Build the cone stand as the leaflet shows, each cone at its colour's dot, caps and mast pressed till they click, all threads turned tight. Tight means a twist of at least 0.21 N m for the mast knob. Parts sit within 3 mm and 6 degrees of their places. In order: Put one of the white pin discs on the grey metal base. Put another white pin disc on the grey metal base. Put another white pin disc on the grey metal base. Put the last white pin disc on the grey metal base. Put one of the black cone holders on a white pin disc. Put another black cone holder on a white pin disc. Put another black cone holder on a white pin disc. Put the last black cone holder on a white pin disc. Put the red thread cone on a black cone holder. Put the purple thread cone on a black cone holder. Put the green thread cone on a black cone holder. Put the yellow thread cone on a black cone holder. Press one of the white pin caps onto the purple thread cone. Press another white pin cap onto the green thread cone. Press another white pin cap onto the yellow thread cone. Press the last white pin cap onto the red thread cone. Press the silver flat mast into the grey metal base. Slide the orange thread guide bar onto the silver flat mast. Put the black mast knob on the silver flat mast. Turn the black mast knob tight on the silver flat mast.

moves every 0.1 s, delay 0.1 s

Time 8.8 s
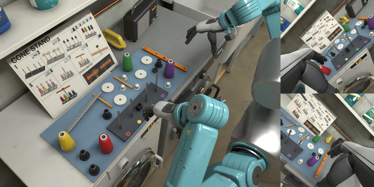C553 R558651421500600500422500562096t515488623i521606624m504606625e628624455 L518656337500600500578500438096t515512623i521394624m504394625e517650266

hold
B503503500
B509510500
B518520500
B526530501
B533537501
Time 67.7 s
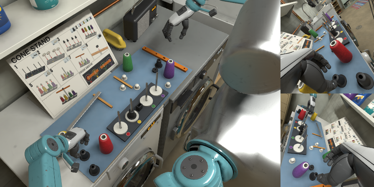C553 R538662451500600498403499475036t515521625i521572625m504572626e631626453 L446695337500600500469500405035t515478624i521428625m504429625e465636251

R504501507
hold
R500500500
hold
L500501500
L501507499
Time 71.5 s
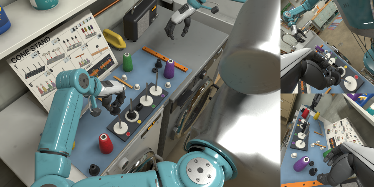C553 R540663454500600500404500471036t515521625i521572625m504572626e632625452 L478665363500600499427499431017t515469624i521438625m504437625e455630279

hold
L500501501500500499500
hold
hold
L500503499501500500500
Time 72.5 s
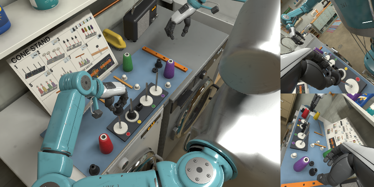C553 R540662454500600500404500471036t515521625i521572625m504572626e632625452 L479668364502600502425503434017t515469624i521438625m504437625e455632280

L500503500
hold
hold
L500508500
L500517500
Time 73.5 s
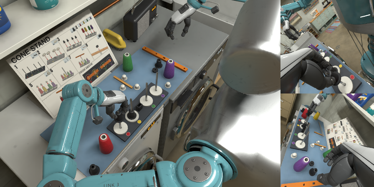C553 R540662454500600500404500471036t515521625i521572625m504572626e632625452 L479682364508600495425502434017t515469624i521438626m504437625e455639283

L498524502487500488500i499505498
L499525501491500493500t500493498
L500525500496500497500e502508509
L500520500i500504499
L499513500
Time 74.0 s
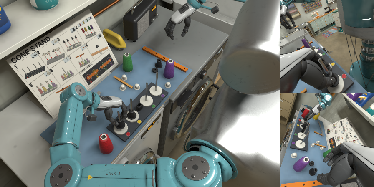C553 R540662454500600500404500471036t515521625i521572625m504572626e632625452 L479695364524594476425502434016t515469624i521439625m504438625e457645292

L500507500
hold
hold
Lt501495499i500503499
Lt500498500i500501500m500501500
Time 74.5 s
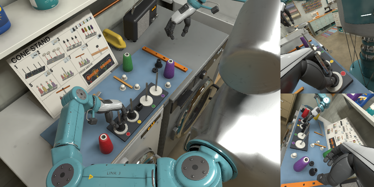C553 R540662454500600500404500471036t515521625i521572625m504572626e632625452 L479698365524594477425502433016t515469624i521439625m504438625e457646293

Lt500501500i500499500m500499500
Lt500501500i500498500m500498500
Lt500502500i500498500m500498500
Lt500502500i500497500m500497500
Lt500505500i500494500m500494500
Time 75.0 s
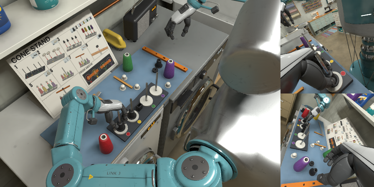C553 R540662454500600500404500471036t515521625i521572625m504572626e632625452 L479698364524594477425502433020t515471624i521437625m504436625e457646293

Lt500507500i500492500m500493500
hold
hold
hold
hold
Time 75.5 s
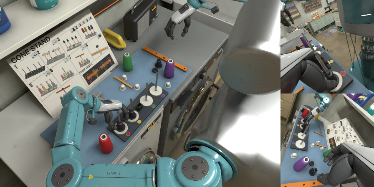C553 R540662454500600500404500471036t515521625i521572625m504572626e632625452 L479698364524594476425502433035t515478624i521428625m504428625e457646293

R499501500 L499499500
R496507501500497500500 L495494503
R491515501500493500500 L490487507
R485524502500489500500 L484479508500498501500
R480531503500486500500 L478473504501495503500
R476539503500483500500 L475471491502490504500
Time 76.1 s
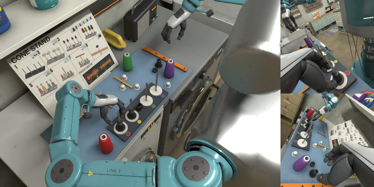C553 R536670455500600500408500460036t515521625i521572625m504572626e627626454 L474692367523595477427502432035t515478624i521428625m504428625e457644295

R475543503500482500500 L475472478502486506500
R477543502500484500500 L477476472502484507500
R481539502500487500500 L480478472503483507500e502483454
R488531502500491501500 L482481473503483506500e505484456
R493523501501494501500 L483482474503484506500
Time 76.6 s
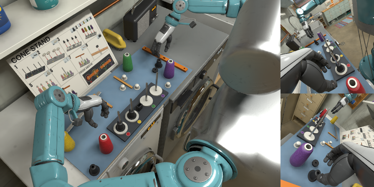C553 R524691456501600499423500436036t515521625i521572625m504572626e610635457 L462679356517598487447498415035t515478624i521428625m504428625e456636277

R497513500 L483483475502484507500
L482482475502483507500
L482481473503483507500
L482481472503484506500
L482482474502486506500
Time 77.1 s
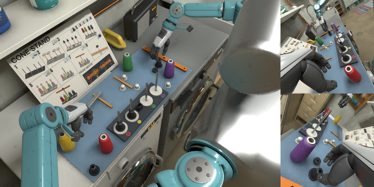C553 R523695456500600500425500434036t515521625i521572625m504572626e606637456 L452669343507600496475498403035t515478624i521428625m504428625e461630257

L483483476502488505500
L486487481502490504500
L490490486501492503500
L495495492
hold
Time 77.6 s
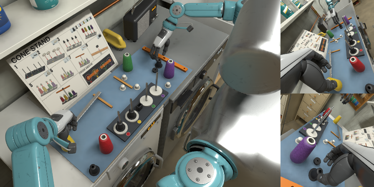C553 R523695456500600500425500434036t515521625i521572625m504572626e606637457 L445662333500600500494500400035t515478624i521428625m504428625e467627245

hold
hold
R499507501
R499514501
R499518500
R500517501
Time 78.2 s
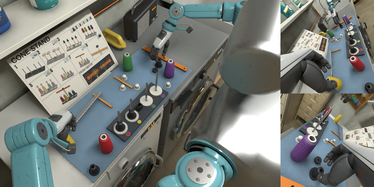C553 R523698457500600500425500434036t515521625i521572625m504572626e606639456 L444662332500600500494500400035t515478624i521428625m504428625e468626244

R500513500e497502500
R500509500500499500500
hold
R500502500
hold
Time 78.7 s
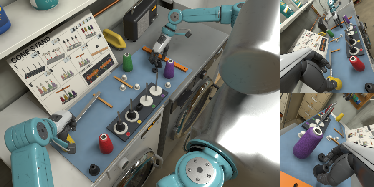C553 R523704457500600500426500433036t515521625i521572625m504572626e605640456 L444662332500600500494500400035t515478624i521428625m504428625e468627244

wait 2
Rt500508500i500495500m500494500
Rt500513500i500489500m500488500
Ri500488500m500488500
Rt500506500i500495500m500494500
Rt500502499
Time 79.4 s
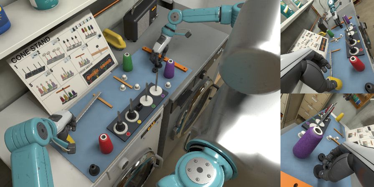C553 R523704457500600500426500433017t515531625i522563626m504562626e605640456 L444662332500600500494500400035t515478624i521428625m504428625e468627244

Rt500507498i499498499m501498499
Rt501510497i499495498m501497498
hold
R500495499i500494498m500495498
R500487498
R499475494500498500500t500507498i500496499m500496499
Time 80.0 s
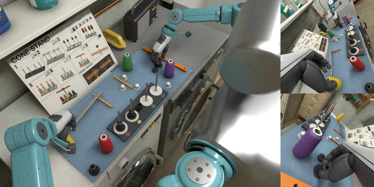C553 R523703456500600500426500433016t515532625i521562625m504562626e605640456 L444662333500600500494500400035t515478624i521428625m504428625e468627244

R499466488500495500500
R498460481500492500500
R497457472499489500500
R496458465499485500500e489483502
R495462460500482500500t500508498
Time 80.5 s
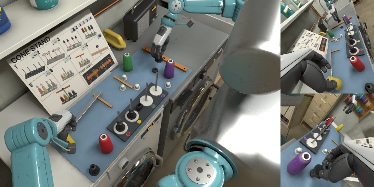C553 R522684447500600500435500424016t515532625i521562625m504562626e605634457 L444662333500600500494500400035t515478624i521428625m504428625e468627244

R495468458500481499500t500509498i500495499m500496498
R495472457500481499500
R495477458499481500500
R495480459499481500500
R496485464500483500500
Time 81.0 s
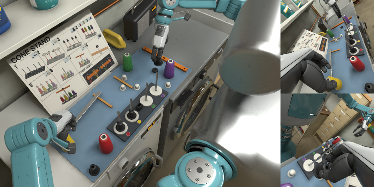C553 R519669425500600500465500406015t515532625i522562625m504562626e595628457 L444662332500600500494500400035t515478624i521428625m504428625e468627244

R496490470500485500500
R497497479499489500500e484496496
R499503487499493500500
R500504493499496500500
R500504497
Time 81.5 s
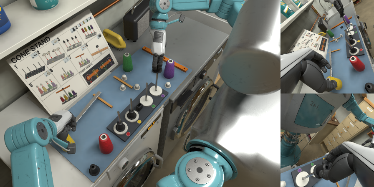C553 R517666413500600500485500401015t515532625i522562625m504562626e585626455 L444662332500600500494500400035t515478624i521428625m504428625e468627244

hold
hold
hold
R500502500501500499500
R499505501501500498500
R499506501
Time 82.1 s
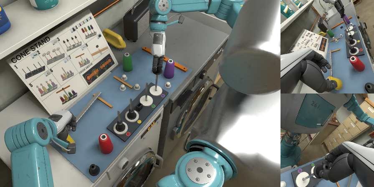C553 R517667413501600500486500401015t515532625i522562625m504562626e584627455 L444662333500600500494500400035t515478624i521428625m504428625e468627244

R500505500
R500505500
R500505500
hold
hold
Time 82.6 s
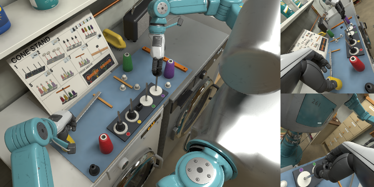C553 R517670413502600500486500401015t515532625i522562625m504562626e584628454 L444662332500600500494500400035t515478624i521428625m504428625e468627244

R500500500
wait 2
R500508500
R499517500500500498500
R499525500499500496500
R498529500499500493500
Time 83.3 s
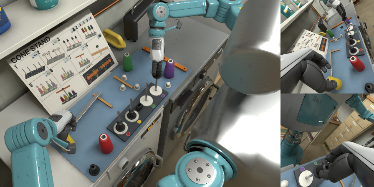C553 R517674413504600500486500401015t515532625i522562625m504562626e584630454 L445662332500600500494500400035t515478624i521428625m504428625e468627244

R498529500499500488500
R497526500498500483500
R497524500498500481500
R497525500498500482500e472509485
R498525500499500488500
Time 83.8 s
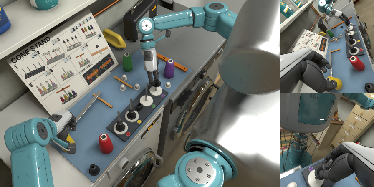C553 R517688413529595496486500401015t515532625i522562625m504562625e573637450 L444662332500600500494500400035t515478624i521428625m504428625e468627244

R499524500
R500520500500500499500
R501514500
R501508500
hold
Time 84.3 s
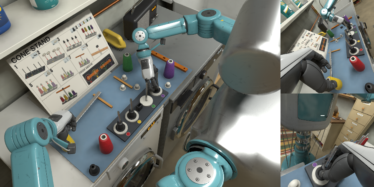C553 R517698413537593495486500401015t515531625i522562625m504562625e568642446 L444662332500600500494500400035t515478624i521428625m504428625e468627244

Rt502510497i499495498
hold
hold
Rt501505499i500498500m500498500
Rt499500500i501500500m500500501
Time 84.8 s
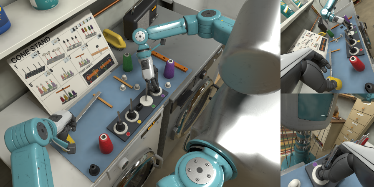C553 R517699413536593495486500401015t515531625i522562625m504562625e568642446 L444662332500600500494500400035t515478624i521428625m504428625e468627244

Rt500499500i500501500m500501500
Rt500498500i500502500m500502500
Rt500498500i500502500m500502500
Rt500497500i500503500m500503500
Rt500492500i500508500m500509500
Ri499507500
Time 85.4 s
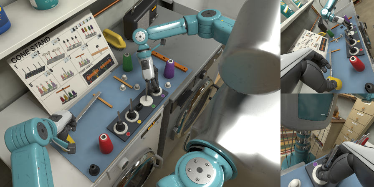C553 R517699413537593495486500401023t515527625i522565625m503565625e568642446 L444662332500600500494500400035t515478624i521428625m504428625e468627244

Rm501505500
Rt500499499
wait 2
R500495500 L501503499500501500500
R500487500 L505510497500504500500
R503476499500501500500 L509519493500509500500
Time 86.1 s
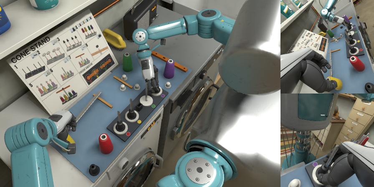C553 R517698413537593495486500401035t515522624i521571625m504572625e568642446 L445662332500600500493500400035t515478624i521428625m504428625e468627244

R507466498500502500500e510482509 L513528490500513500500
R515461496501504501500e521478514 L517536488500516500500
R526462493502507502500 L519542486500518500500
R536469492502511503500 L518543486501518500500
R542479494502514503500 L516541487501515500500
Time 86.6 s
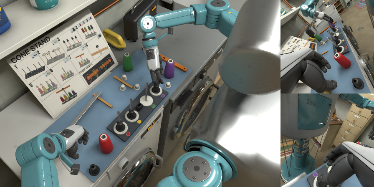C553 R523681411534594495480502402035t515522624i521571625m504572625e577633452 L451678327500600500470500405035t515478624i521428625m504428625e471629240

R539486501503516504500 L513536490500512500500
R529490510503517504500 L508528494500508500500
R518491518503517504500 L504518497
R511491524503517504500 L501508499499501500500
R508491527504517504500e536491499
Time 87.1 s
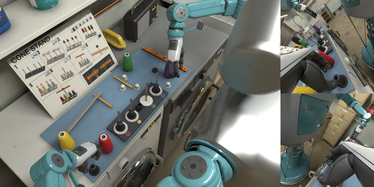C553 R539673413525596492453505412035t515522624i521571625m504572625e604629457 L457695323500600501453501412035t515478624i521428625m504428625e472632239

R506491529504518505500 L500500500500500500500
R504491530504518505500
R502492531504517505500
R500492532504517504500
R499491533504518504500
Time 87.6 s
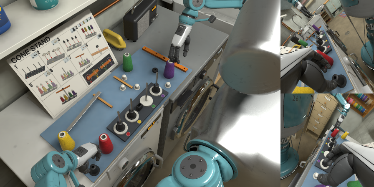C553 R542669428514599493427505431035t515522624i521571625m504572625e621626456 L457695322500600500453501412035t515478624i521428625m504428625e472632240

R499490533504518505500
R499491534504517505500
R498492533504516505500
R497493529504515504500
R497494524503512503500
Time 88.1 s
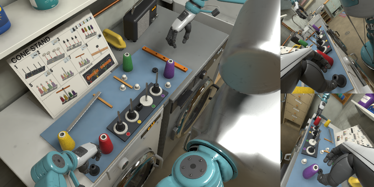C553 R541664446504600496409502458035t515522624i521571625m504572625e630625453 L457695322500600500453500412035t515478624i521428625m504428625e472632240

R498495519502509502500
R499497512502506502500
hold
hold
R500500500
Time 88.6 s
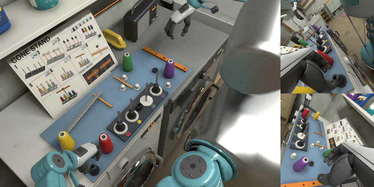C553 R540662454500600500404500471035t515522624i521571625m504572625e632625452 L457695323500600500453500412035t515478624i521428625m504428625e472632240

hold
L500501500
L500507500
L500514501
L500517501
L500516500
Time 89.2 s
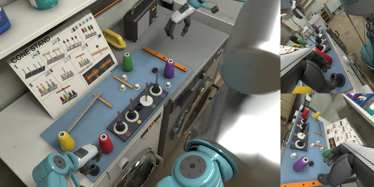C553 R540662454500600500404500471035t515522624i521571625m504572625e632625452 L457699323500600500453500412035t515478624i521428625m504428625e471633240

L500513500
L500509500
hold
L500501500
hold
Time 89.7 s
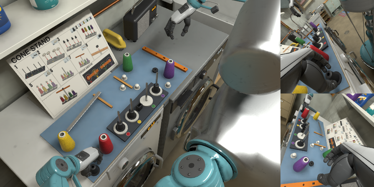C553 R540662454500600500404500471035t515522624i521571625m504572625e632625452 L457704323500600500453500412035t515478624i521428625m504428625e471634241

hold
Lt501493500i500506500m501505500
Lt501488500i500511500m501511500
Lt500488500i500512500m500512500
Lt500497499i500502499m500501500
Lt500494498i499503498m500500499
Lt501492497i499503498
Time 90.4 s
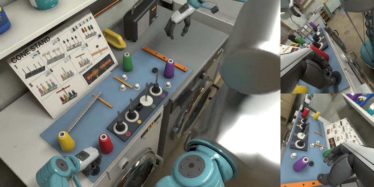C553 R540662454500600500404500471035t515522624i521571625m504572625e632625452 L457704323500600500453500412018t515470625i521437625m504436625e471634241

L500496500t501493498
L501487501t500497500i500503500
L502476503500501500500
L504467506499503499500
L508460512499504499500t501495499i500504499m500502500e495491505
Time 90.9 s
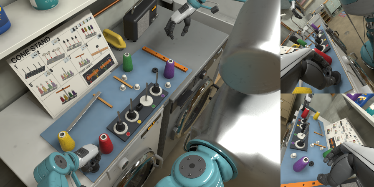C553 R540662454500600500404500471035t515522624i521571625m504572625e632625452 L458697323500600500452500412017t515469624i521437625m504436625e471633240

L512457519500505500500
L515457525500507500500
L518460530500509500500
L521465534500510500500
L523471537500511499500
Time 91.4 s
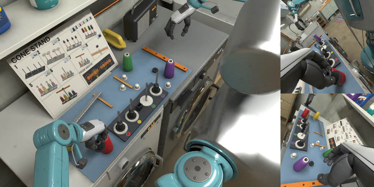C553 R540662454500600500404500471035t515522624i521571625m504572625e632624452 L465675335500600500441500419017t515468624i521437625m504436625e466630247

L525476540500512499500e479496544
L526481543500513500500
L527485544500514500500
L528489544501515500500
L528492544501515500500
